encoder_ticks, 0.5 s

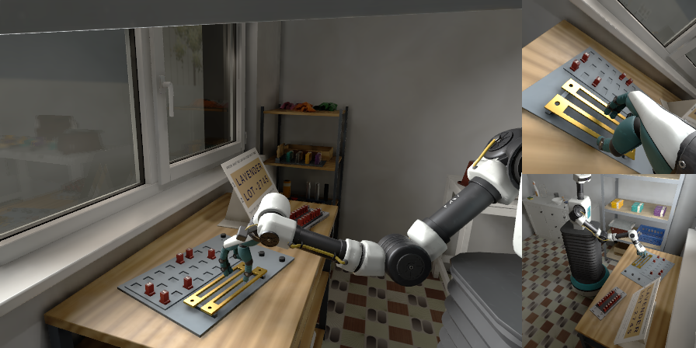R joints 44 -9 68 -27 -76 31, 655 -201 67, -1 0 -100, 88 -48 -1, 43, tips 15 18 124, 24 76 126, 6 76 125, -10 40 66, -21 39 59. Torso joints 287. Base. Camera 515 577 544, 10 -96 -25, -99 -11 2
2548,1942,2826,1745,1178,2404,43,15,18,124,24,76,126,6,76,125,-10,40,66,-21,39,59,287,0,0,2048

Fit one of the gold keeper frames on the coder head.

2525,1946,2803,1740,1224,2428,43,15,18,124,24,76,126,6,75,125,-10,40,66,-21,39,59,287,0,0,2048
